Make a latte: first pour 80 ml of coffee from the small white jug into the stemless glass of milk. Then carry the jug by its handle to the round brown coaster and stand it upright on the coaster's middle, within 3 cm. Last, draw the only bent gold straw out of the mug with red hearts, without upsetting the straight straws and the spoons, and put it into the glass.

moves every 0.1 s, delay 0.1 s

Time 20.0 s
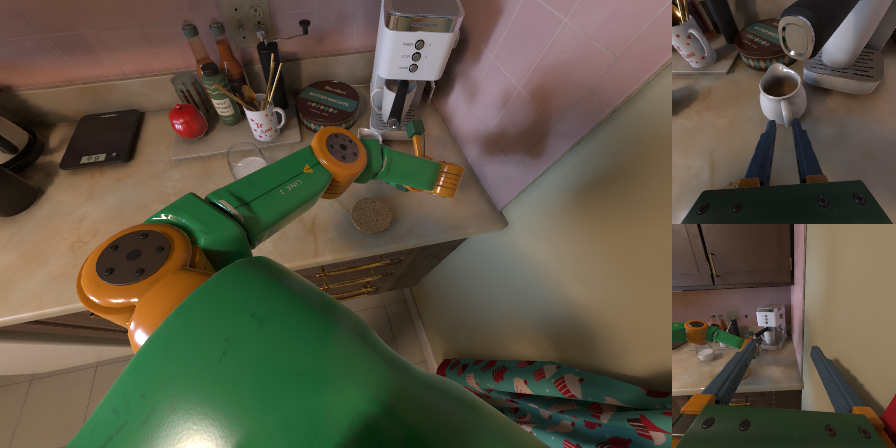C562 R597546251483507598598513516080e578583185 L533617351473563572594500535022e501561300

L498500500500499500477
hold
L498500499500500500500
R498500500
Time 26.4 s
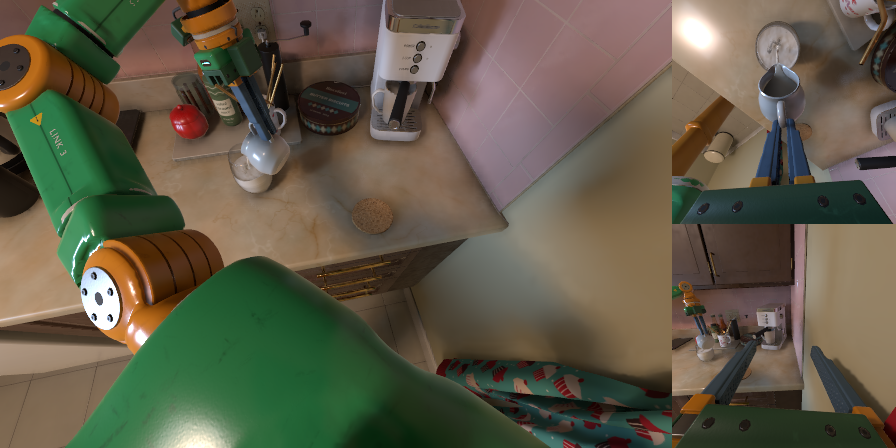C562 R598546251483507598598513516080e579583184 L474577335522597488547500588007e435537301

hold
L500499498
L502500497501500503500
L503501497503500506500
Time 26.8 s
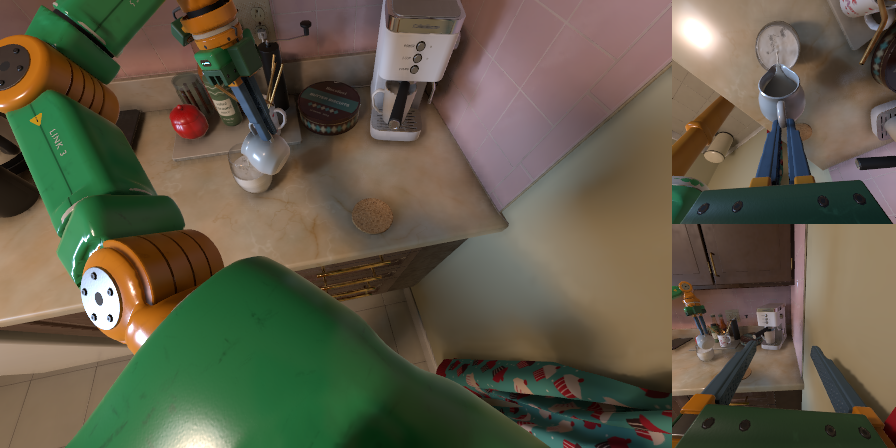C562 R598546251483507598598513516080e579583184 L474577335521597489546500589007e435537301

L505503496505501510500
L507503495507501513500
L507504494508500515500
L507504495508500516500e513488505
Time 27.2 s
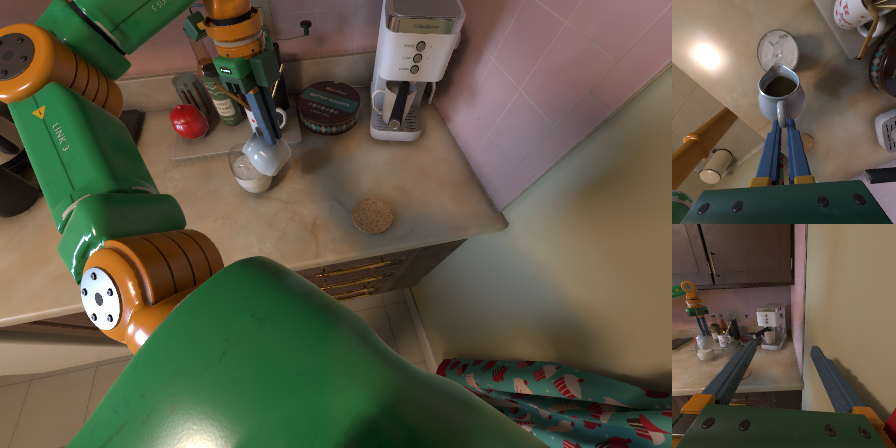C562 R598546251483507598598513516080e579583184 L477579334505600498547500588007e437535302

L506503495507500516500e517485506
L505503496508500517500
L506506495508500517500
L509508494508501516500
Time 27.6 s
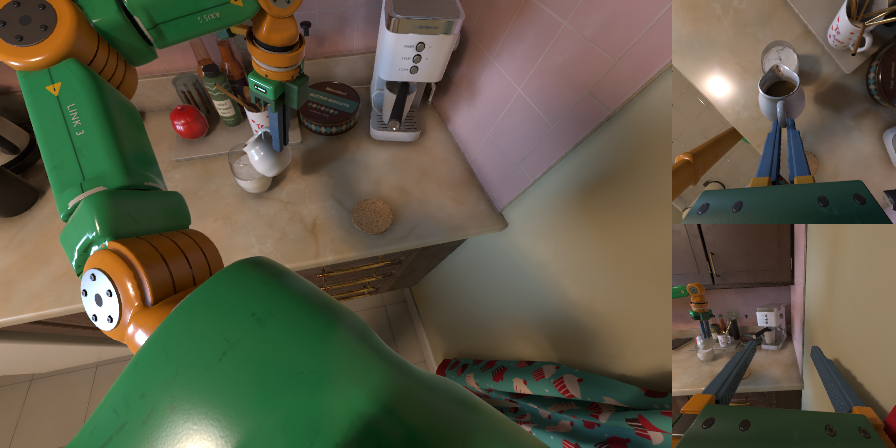C562 R598547251483507598598513516080e578583184 L480582332480597510546500589007e443530304

L511511493508501516500
L511513493509500517500
L511514493509500517500
L510514494508500516500
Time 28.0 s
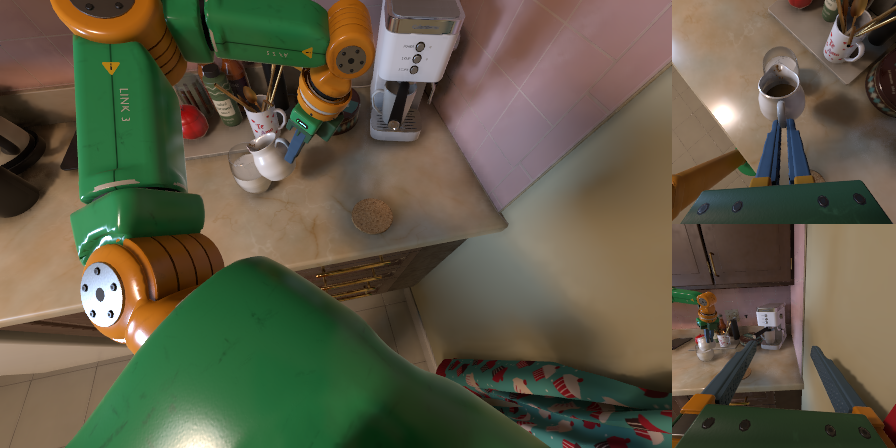C562 R598547251483507598598513516080e578583185 L484587330457587522546500589007e457527308

L507512495507500513500
L505510496506500511500
L502505497503501506500
hold
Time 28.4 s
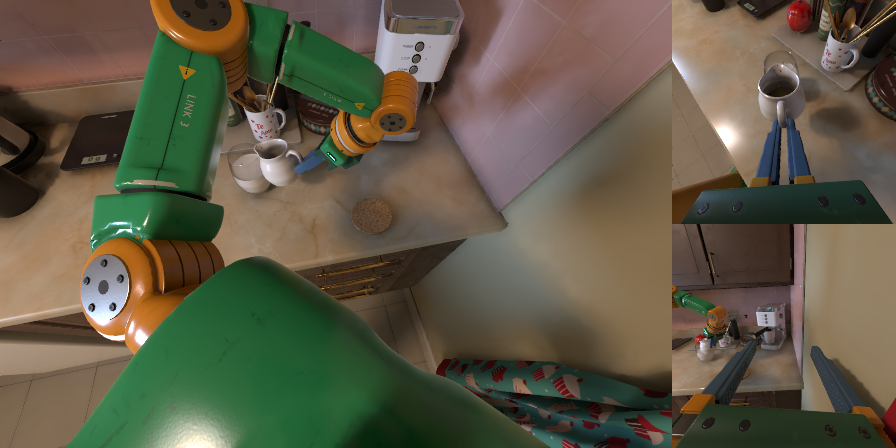C562 R598547251483507598598513516080e578583184 L488593328442575530546500589007e473529310

L498500499500500500500
hold
hold
hold
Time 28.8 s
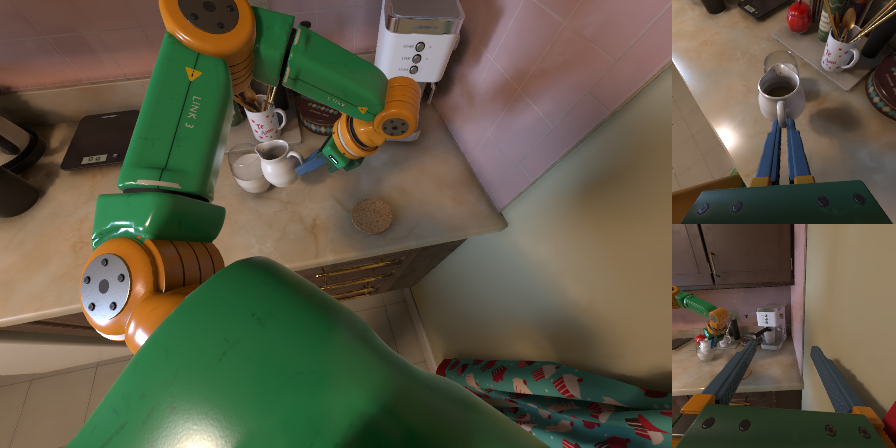C562 R598547251483507598598513516080e578583185 L488593328442575530547500588007e474530310

hold
L505500497501504501500
L511502494502508502500
L519504491503512502500
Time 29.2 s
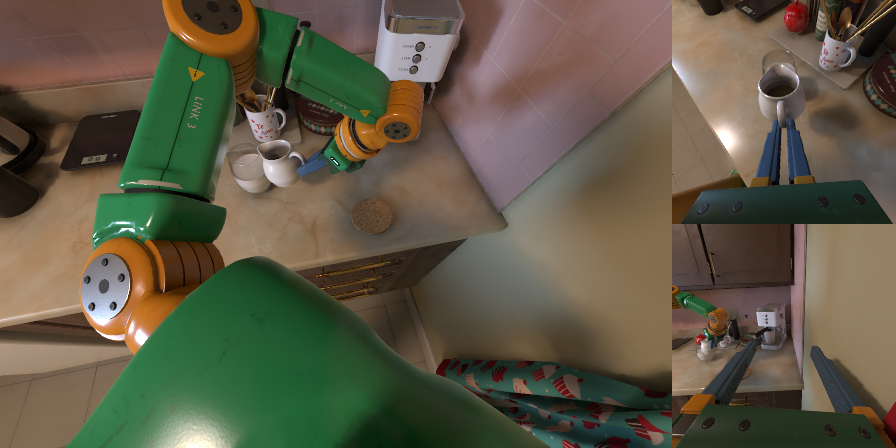C562 R598547251483507598598513516080e578583184 L490593327442575533550500587007e475530310

L525506489503515502500
L529506488502517502500
L530507487502518502500
L529507487503518502500e528502488
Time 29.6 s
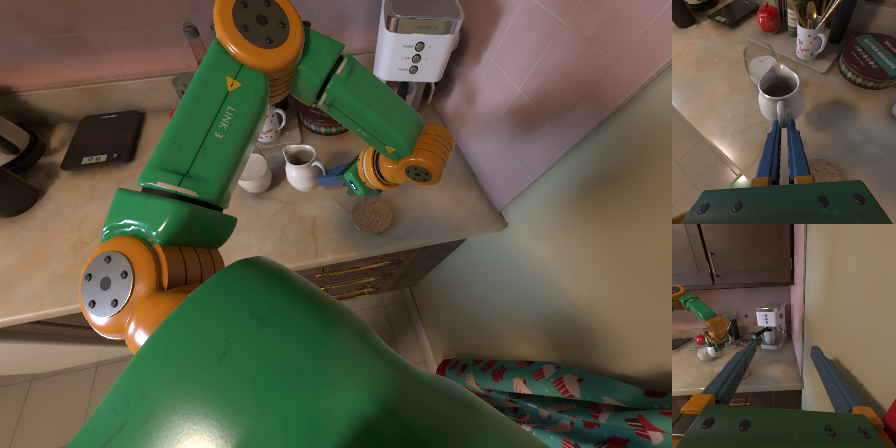C562 R598547251483507598598513516080e578583185 L500596322449571548568499573007e485531308

L529507487503518502500e528502486
L530506487502518502500
L530506487502518502500
L530507487503518501500
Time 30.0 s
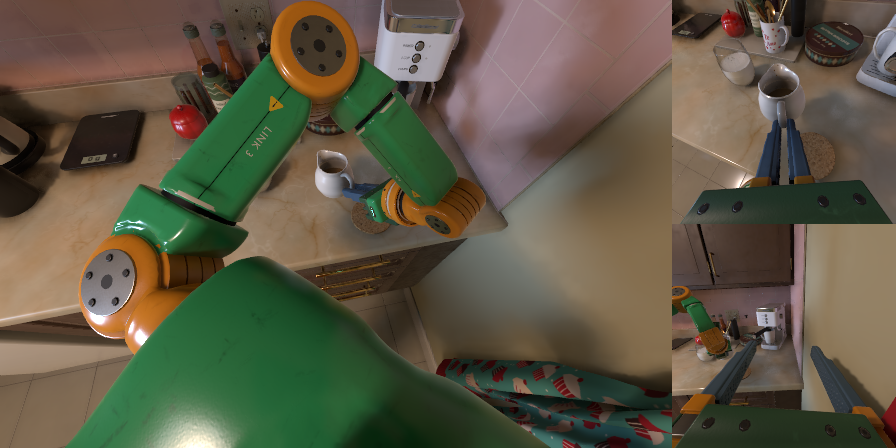C562 R598546251483507598598513516080e578583185 L513599316461567563585499553007e496532302

L530507487503518501500
L530508487503517502500
L527511488502516502500
L519517492502512501500
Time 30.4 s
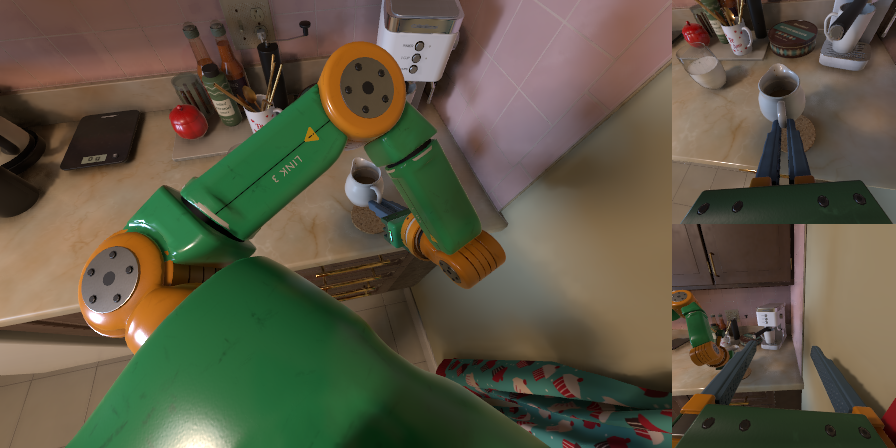C562 R597546251483507598598513516080e578583185 L526602311477563574595500530007e506535295

L509522496501507500500
L502523499
L499519499500501500500
L498511499
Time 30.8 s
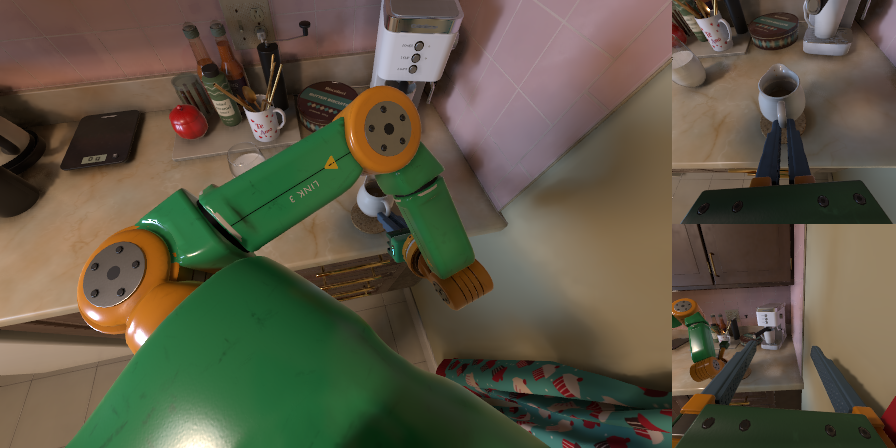C562 R597546252483507598598513516080e578583185 L530612309483563576598500522007e510542292

hold
hold
hold
L498499500501500500500e499505502
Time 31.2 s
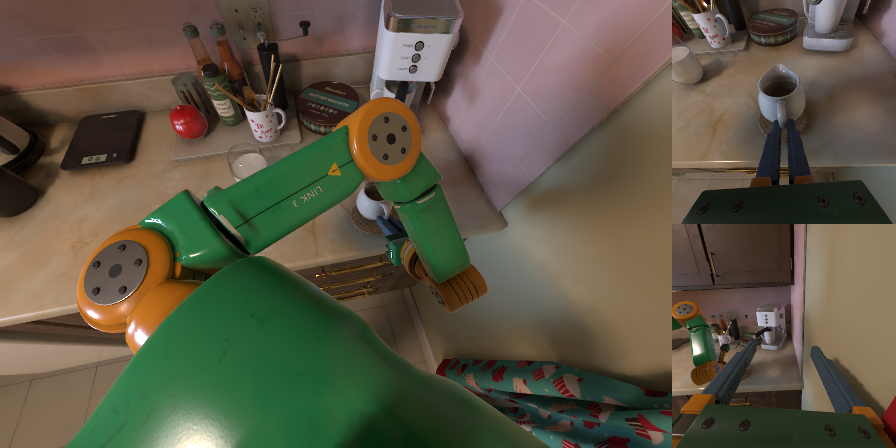C562 R597546251483507598598513516080e578583185 L530613309483563576598500521007e511544291

L498501500
L498504500
L499504500e500509501
L499504499e499509502
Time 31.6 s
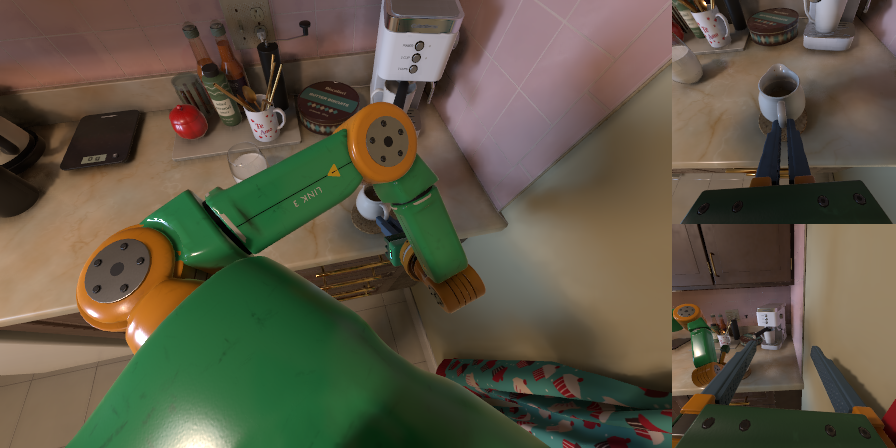C562 R597546252483507598598513516080e578583185 L530614309483563576598500521007e511546292

L498504499e499507501
L498504500
L498504500
L498504500
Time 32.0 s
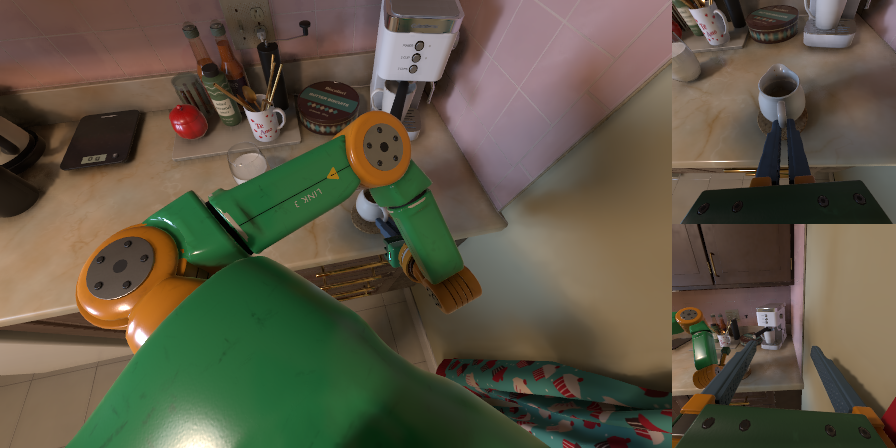C562 R597546252483507598598513516080e578583185 L530616309483563576598500521007e510549293

L499499499
hold
L498499501
hold
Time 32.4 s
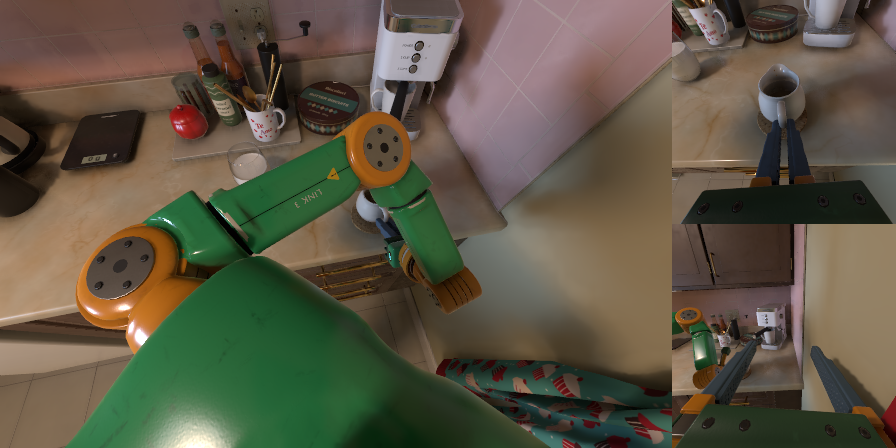C562 R597546252483507598598513516080e578583185 L530616309483563576598500521007e510549293

hold
hold
L498500499500500500523
hold
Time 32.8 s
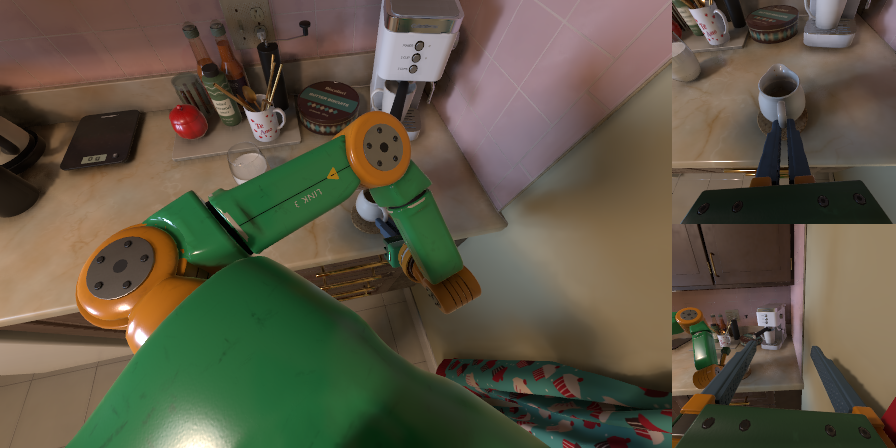C562 R597546252483507598598513516080e578583185 L530616309483563576598500521007e510549293

hold
L499500500
L500498498
L501493492
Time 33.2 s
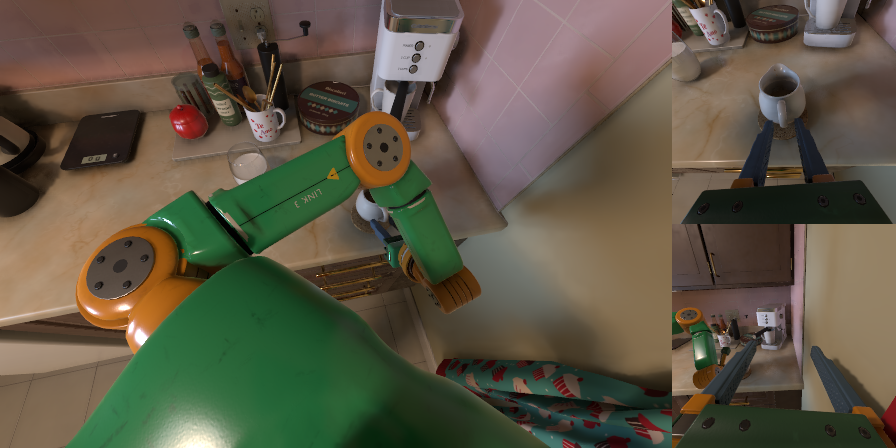C562 R597546252483507598598513516080e578583185 L530616309483563576598500521030e510549293

L502486485
L500478482500499500500
L496470486500498500500
L486464501499496500500e491469506
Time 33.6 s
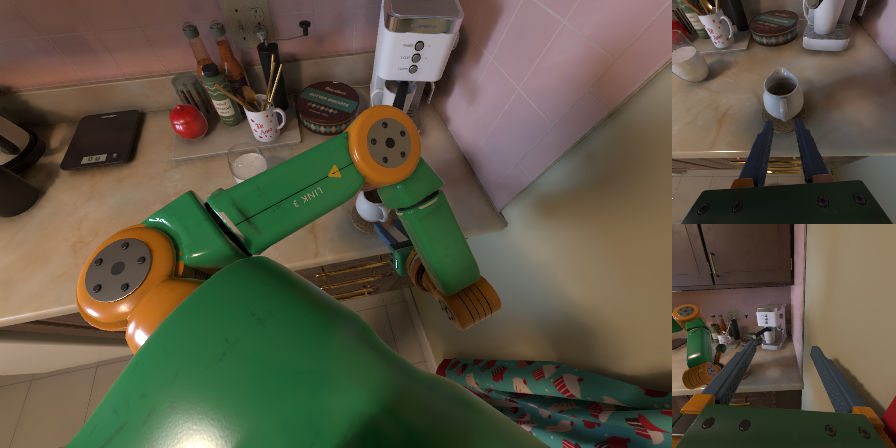C562 R597546252483507598598513516080e578583185 L531609303483563576598500522030e511546291

L477461517498494500500e480456512
L471463527497492500500e473453511
L467467531497492501500e466459512
L463474534498492501500
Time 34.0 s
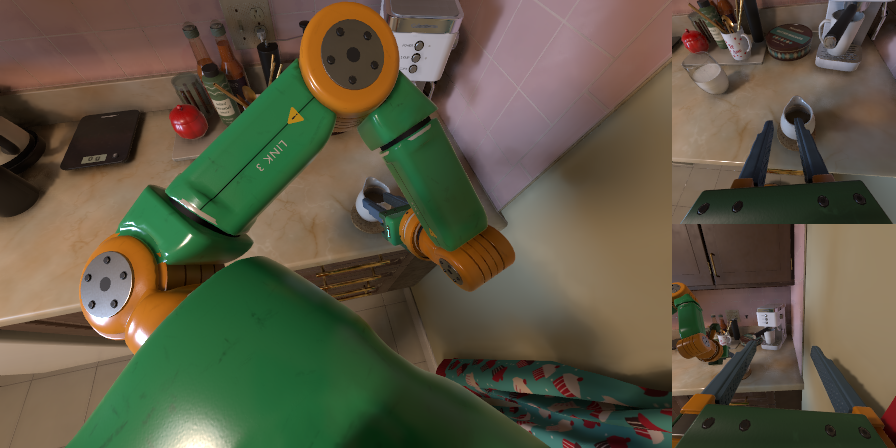C562 R597546252483507598598513516080e578583185 L522593311477565572596501529030e504530295

L461481536499493501500
L459487538499493502500
L459491539499494502500
L458493539499494501500
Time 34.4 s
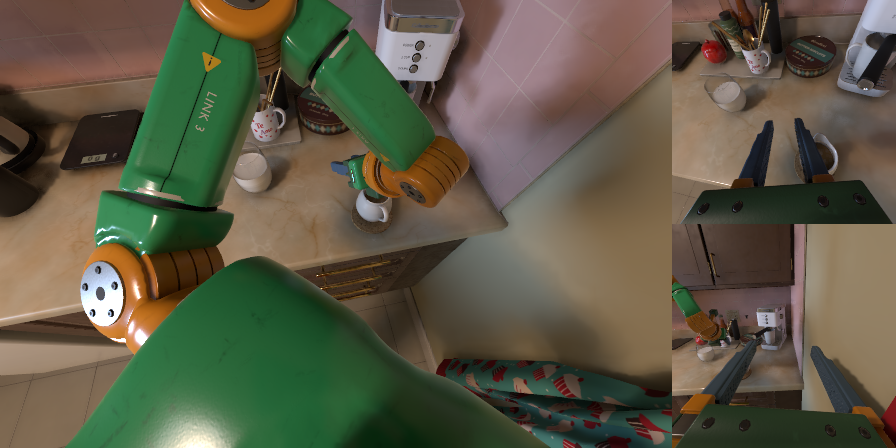C562 R598546251483507598598513516080e578583185 L507586327470567568592503538030e485521303

L459493539499494501500
L459493539499494501500
L459493538499494501500
L459493538499494501500e465514504
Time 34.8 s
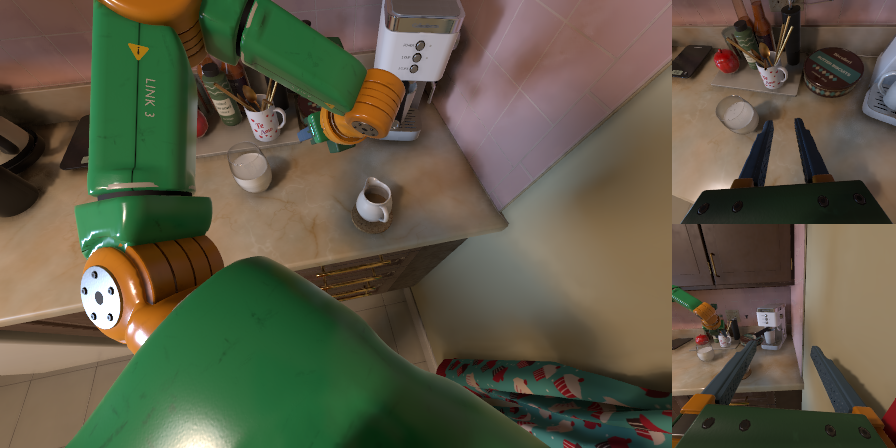C562 R598546251483507598598513516080e578583185 L491583343464569563589504545030e467522307

L459493539499494502500e468520504
L461494536499495502500e476517502
L465495532500496501500e483513501
L473495525501497501500e490509501
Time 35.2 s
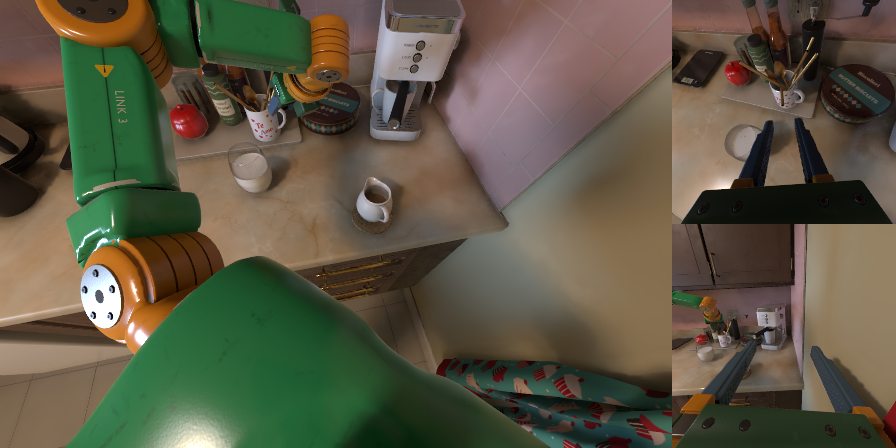C562 R598546251483507598598513516080e579583184 L476580360459570558585507552030e454528308

L481497516501497501500e495507501
L490498507e499504501
L496499502501500501500e501502501
hold
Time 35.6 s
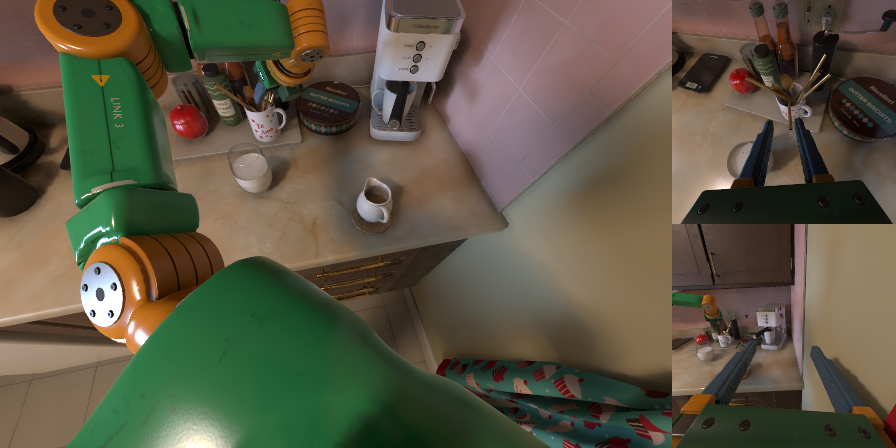C562 R598546251483507598598513516080e578583184 L470578366456570557583507555030e450531308

hold
L499500499
hold
L497504504
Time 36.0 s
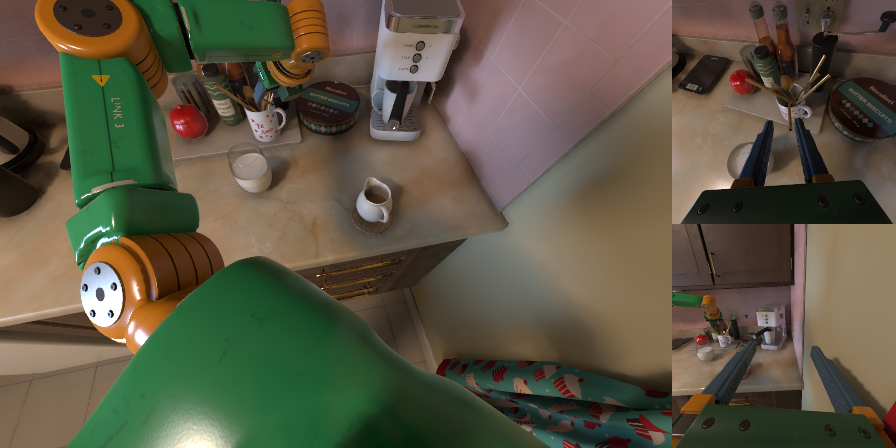C562 R598546251483507598598513516080e578583185 L470578366456569557583507555030e450531308

L495510510501500499500e499510503
L492516516502501499500e497514503
L489519519502501499496e497516503
L486521520502501499500
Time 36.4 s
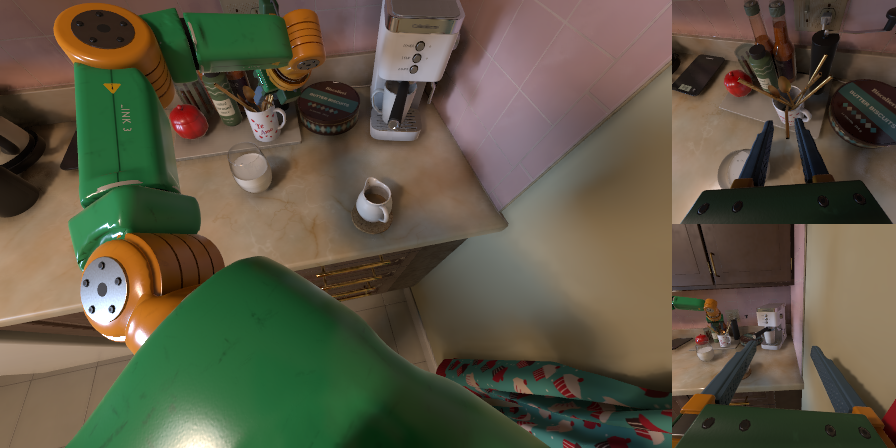C562 R598546251483507598598513516080e578583185 L468583371457569558584506554030e450534309

L485520518502501500494
L487517515
L488515512
L492510508
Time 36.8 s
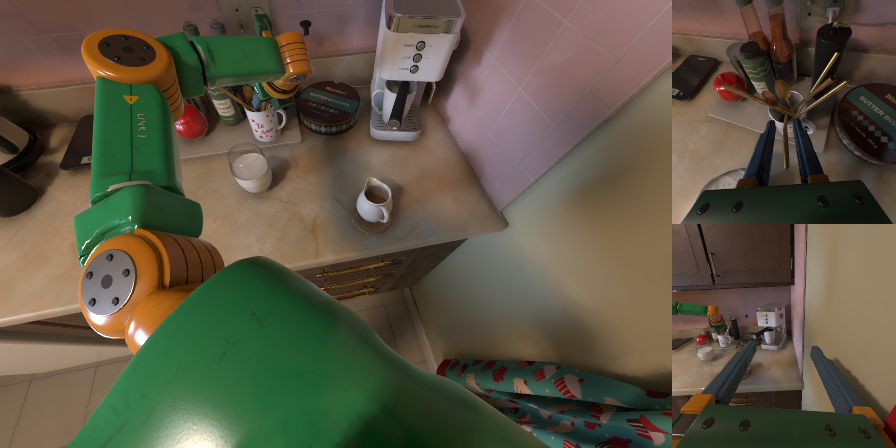C562 R598546251483507598598513516080e579583184 L463591379458569559584505554024e450539310

hold
hold
L500499499500500499476
hold
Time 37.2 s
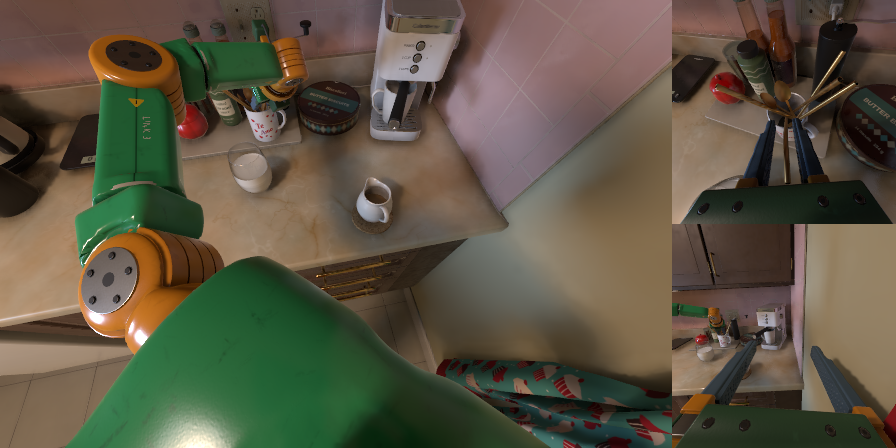C562 R598546251483507598598513516080e578583184 L462593381458569560584505554023e450541310

L499500499500500500500
hold
hold
hold
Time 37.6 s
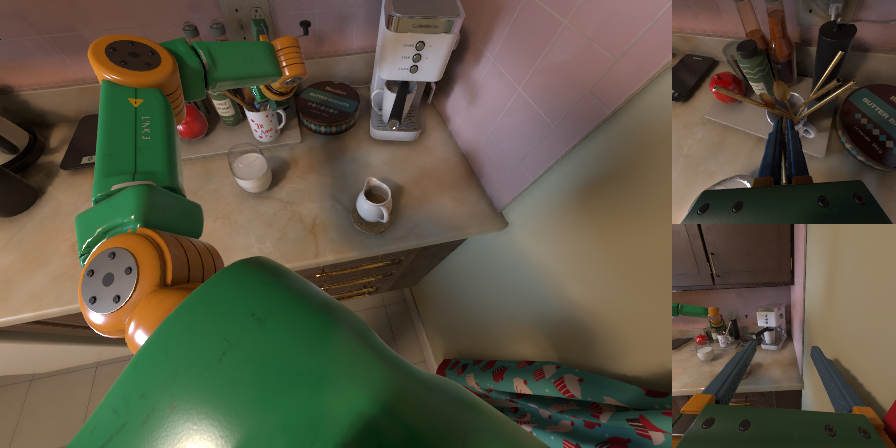C562 R598546251483507598598513516080e578583185 L462593381458569559584504554005e450541310

L502493495
L506485491
L510478487
L512473484
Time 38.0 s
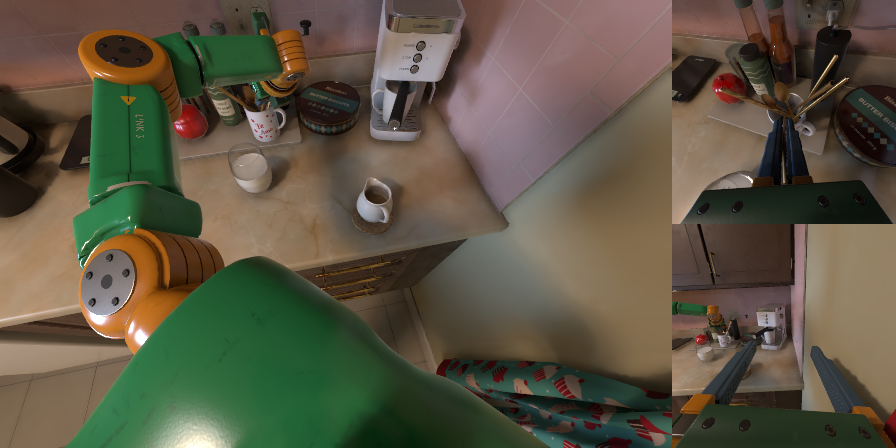C562 R598546251483507598598513516080e579583184 L464589378458569560584504554005e450539309

L513471483
L513470483
L513471484499499499500
L512471484
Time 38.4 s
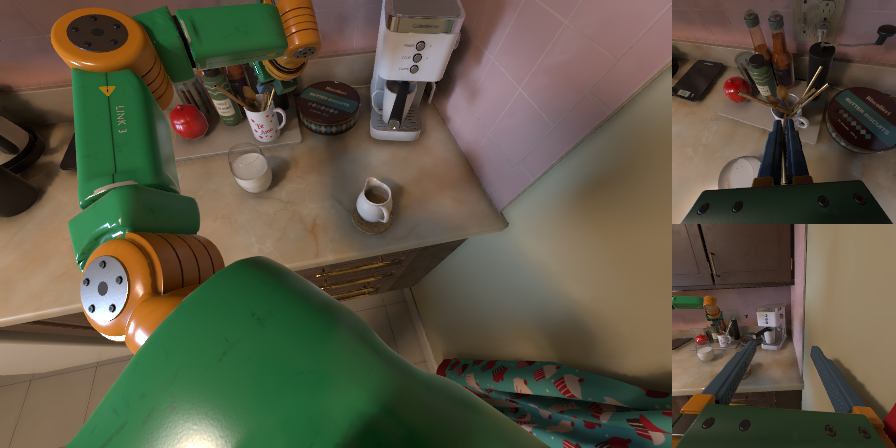C562 R598546251483507598598513516080e578583185 L469577372458568560584504554005e449535309

L511471484499500500500e507484497
L510472481499500500500
L507476475498499499500
L502481468498498498500
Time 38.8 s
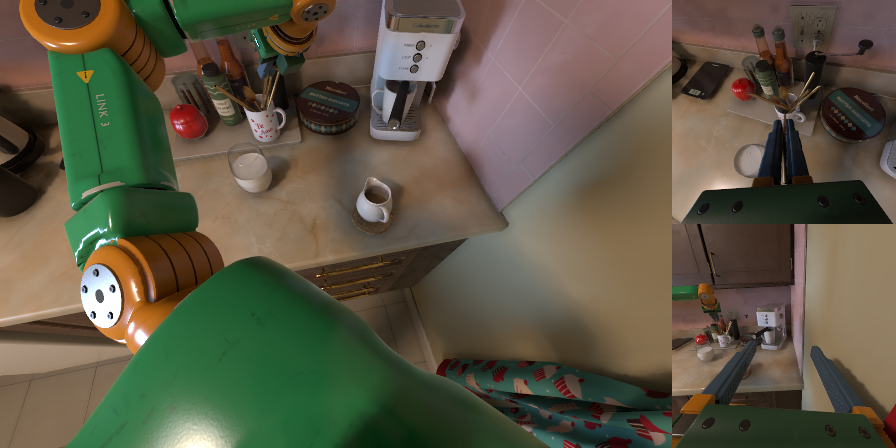C562 R598546251483507598598513516080e578583184 L473565364459569560584504554005e450529307

L494489458497497496500e485491490
L488495450495497495500e478491486
L485500448494496495500e478494485
L486501451494496495500e481493484
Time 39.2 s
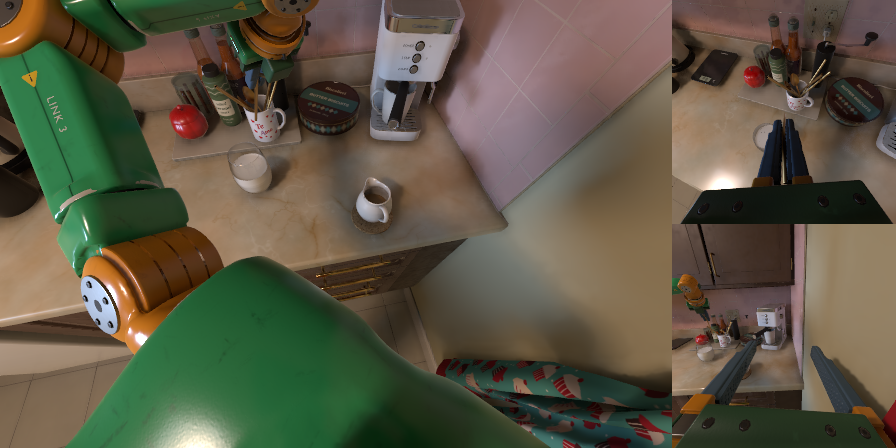C562 R598546251483507598598513516080e578583185 L470561346461573557583501556005e444526303

L489501462494497496500e486493486
L493501473495497497500e490494489
L496501485e496496494
hold
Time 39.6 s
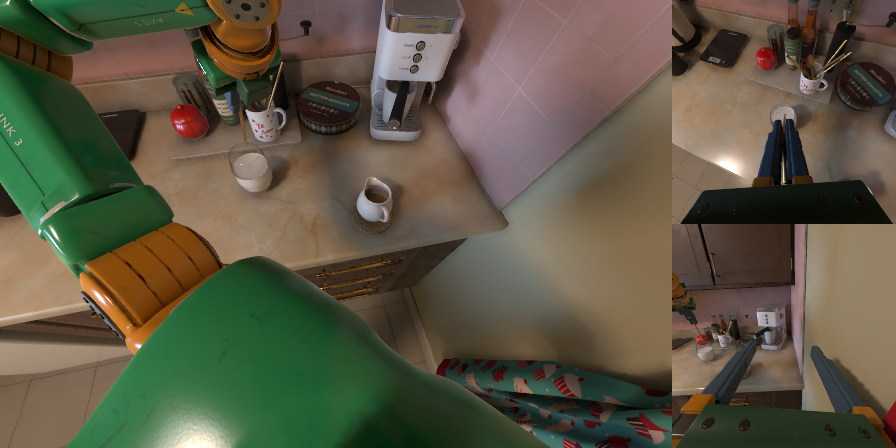C562 R598546252483507598598513516080e579583185 L465561333463577552581499559005e437523297

hold
hold
L497507502500498499500
L495515504499495499500
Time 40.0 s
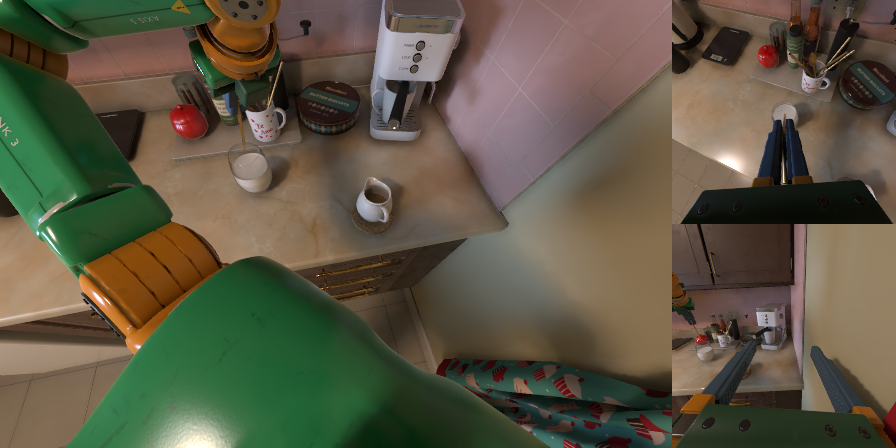C562 R598546252483507598598513516080e579583185 L465561332463578550580500559005e437523296

L493524507498493498500
L492530508498493498500
L492534507499496498500
L493535505
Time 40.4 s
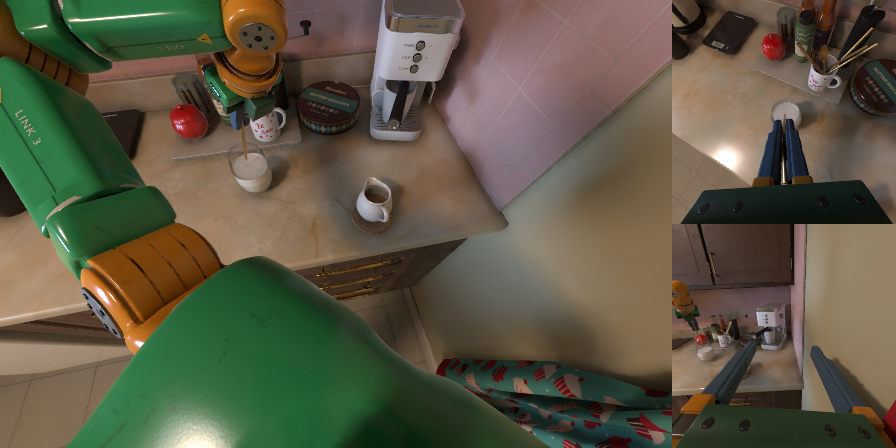C562 R598546252483507598598513516080e579583185 L463572336460580544575500567005e436527299

L493535503499500498500
L493534503e494523503
L494528502499500499500e495521502
L495520502e497516501
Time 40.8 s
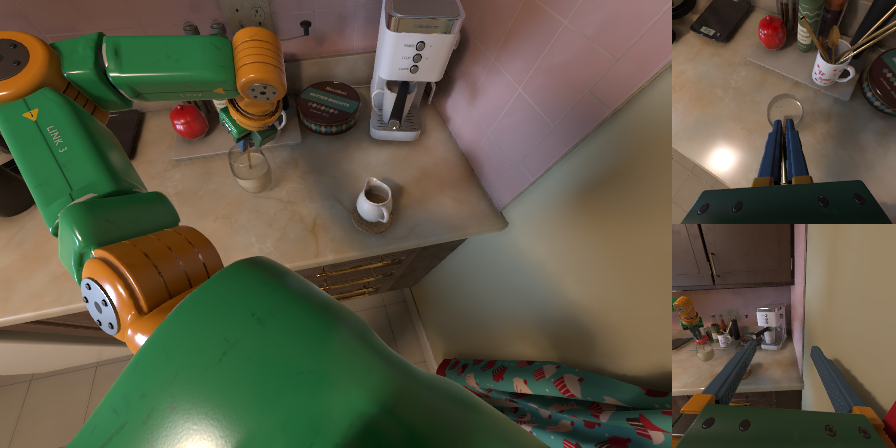C562 R598546251483507598598513516080e579583185 L460587338462582543574500567005e434536300

L497510501
hold
hold
hold
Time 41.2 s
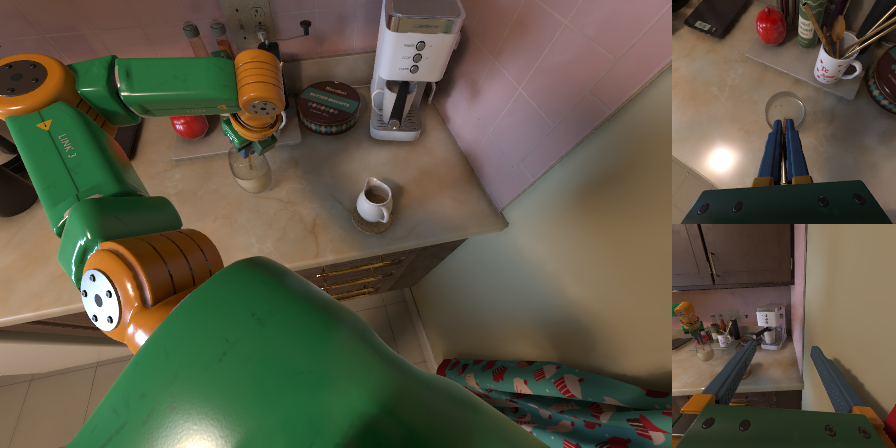C562 R598546252483507598598513516080e579583185 L460591339462582543575499567005e432540300

L500500499
hold
L499501499
L499503499
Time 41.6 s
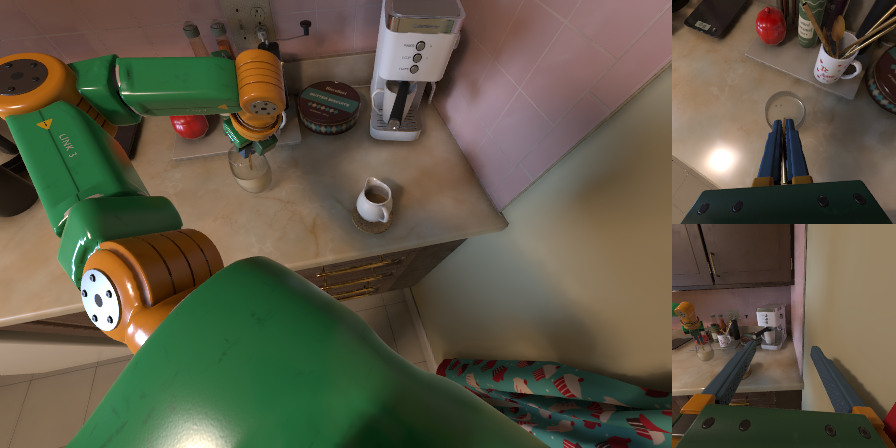C562 R598546252483507598598513516080e579583185 L460591339462582543575499567005e432540300

L499504499
L499505499
L499505499
L500505499
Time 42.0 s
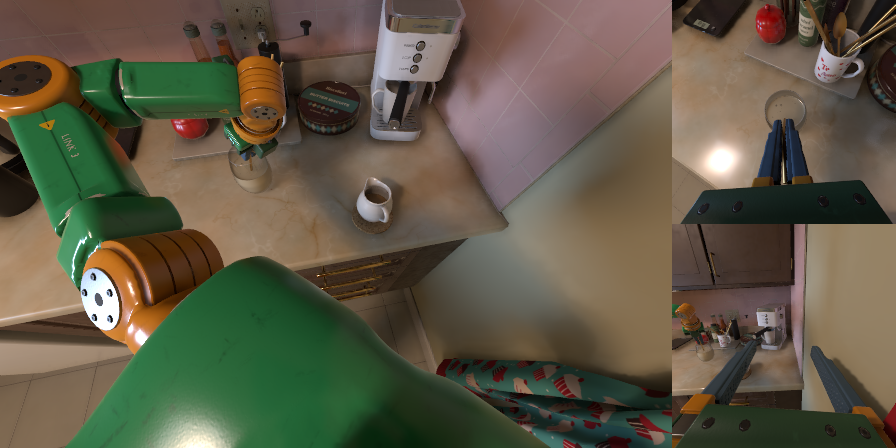C562 R598546252483507598598513516080e579583185 L460592339462582543575499567005e432540300

L500504499
L499504499
L500500499
hold
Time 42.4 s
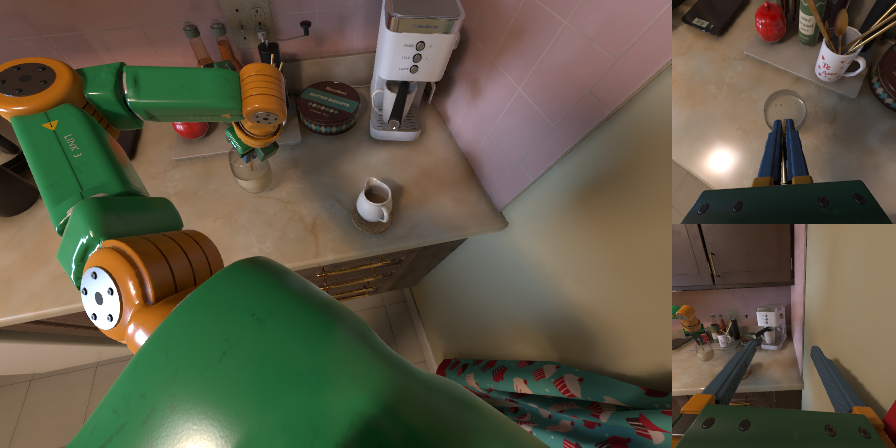C562 R598546252483507598598513516080e578583185 L460594339462582543575499567005e432541301

L499500500
hold
hold
hold
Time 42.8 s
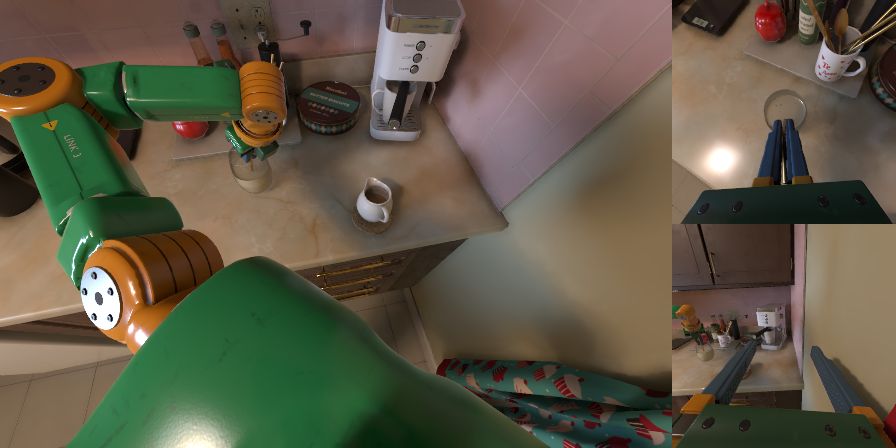C562 R598546252483507598598513516080e579583185 L460594339462582543575500567005e433541300

L500500499500500500523
L500500499500499500500
hold
hold
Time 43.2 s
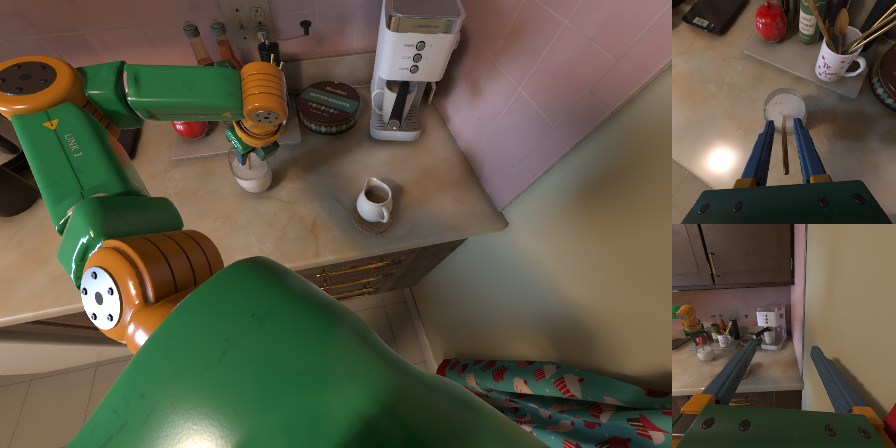C562 R598546252483507598598513516080e579583185 L460594339462582543574500567028e433541300

L499500499500500500504
L501496497
L504490494500500500508
L508481491
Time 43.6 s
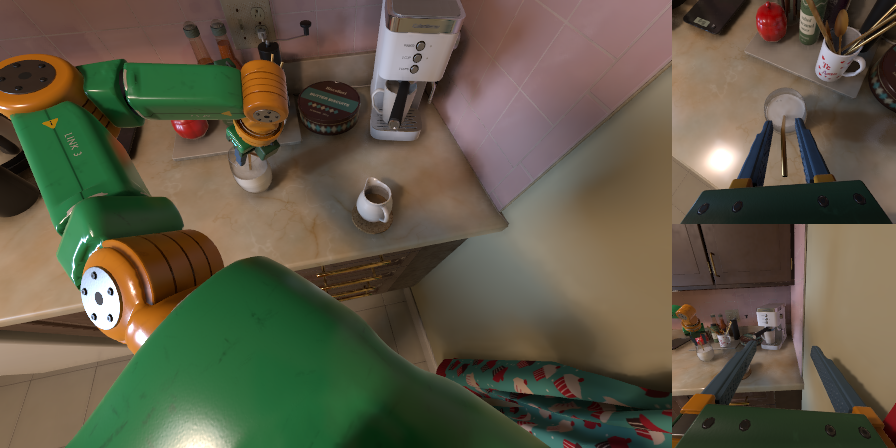C562 R598546252483507598598513516080e579583185 L460593338462582543574500567039e433540300

L512474487500500500518
L514468485
L514465484500500499515
L514464485
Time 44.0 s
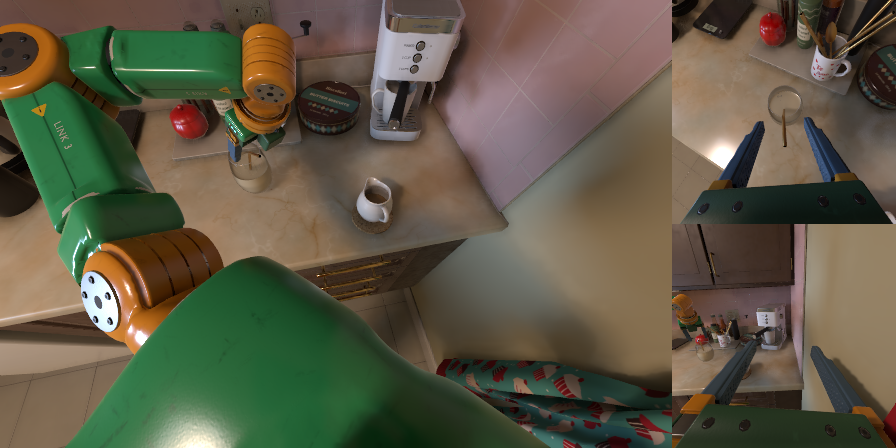C562 R598546252483507598598513516080e579583185 L465581333462582543574499567068e436535302

L512466486499500500507
L510472489
L507480492
L503489495
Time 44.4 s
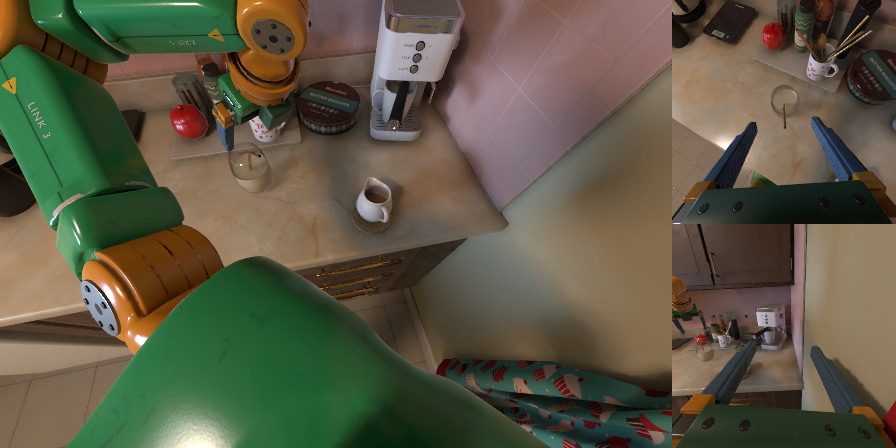C562 R598546252483507598598513516080e578583185 L470568327462582543574499567080e441526301

L500496497
L499500499
hold
hold
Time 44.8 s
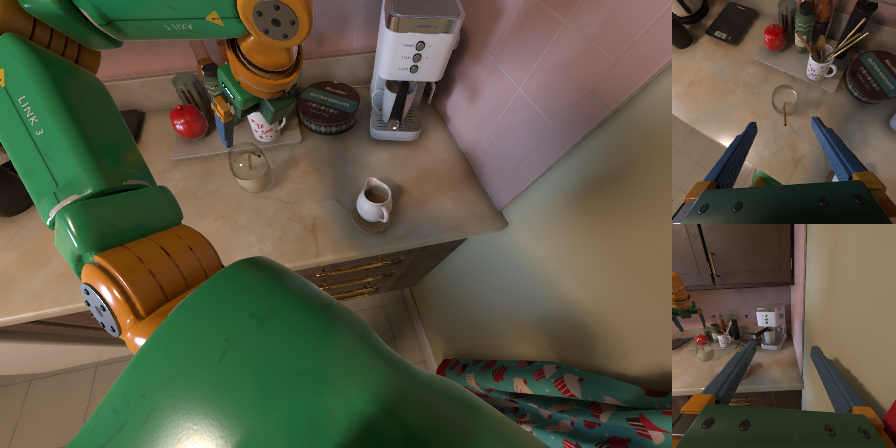C562 R598546252483507598598513516080e579583185 L471566326462582543574500567080e442523300

hold
hold
hold
hold
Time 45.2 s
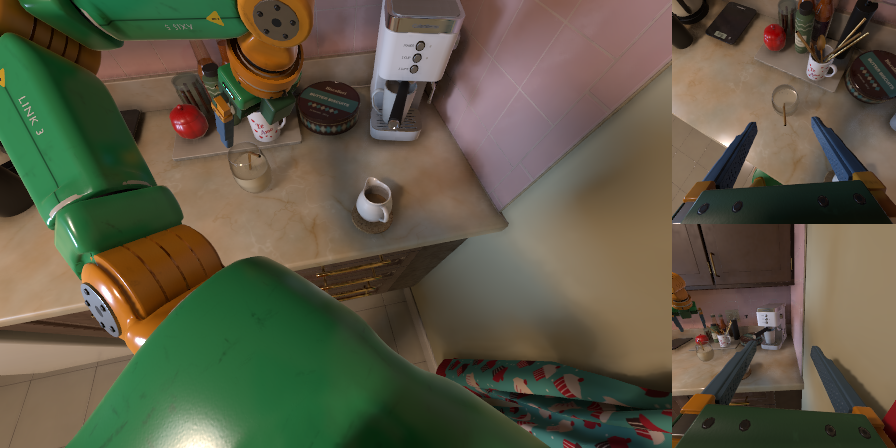C562 R598546252483507598598513516080e579583185 L471566326462582543574500567080e442523300

hold
hold
hold
hold
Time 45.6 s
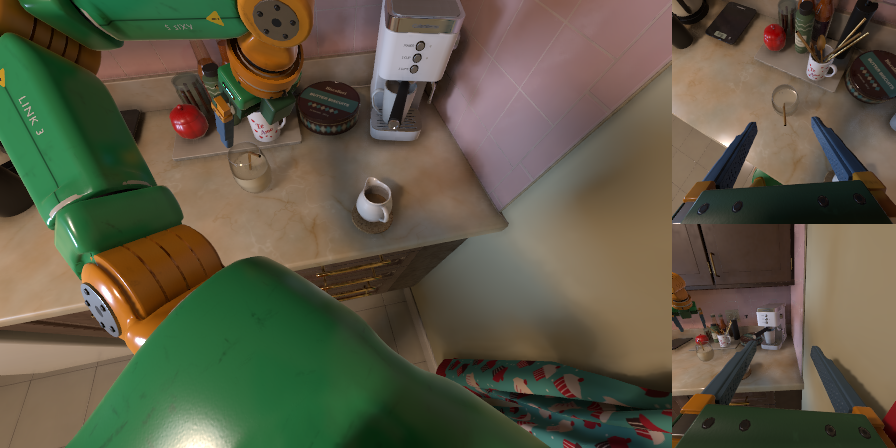C562 R598546252483507598598513516080e579583185 L471566326462582543574500567080e442523300

hold
hold
hold
hold
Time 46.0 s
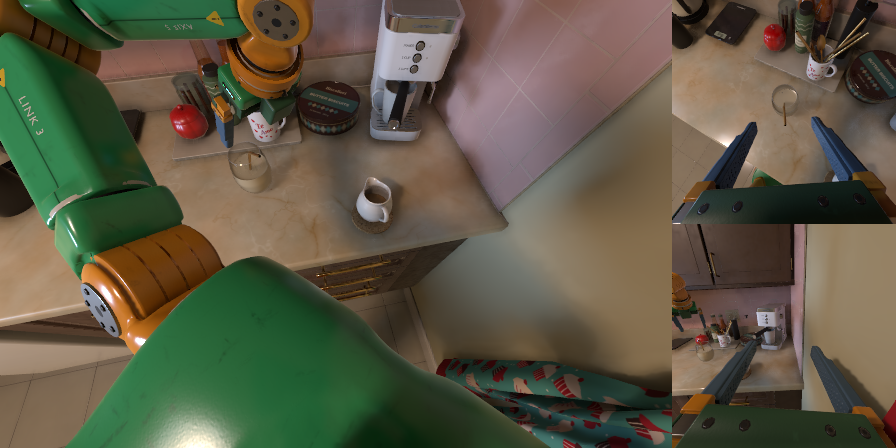C562 R598546252483507598598513516080e578583185 L471566326462582543574500567080e442523300

done
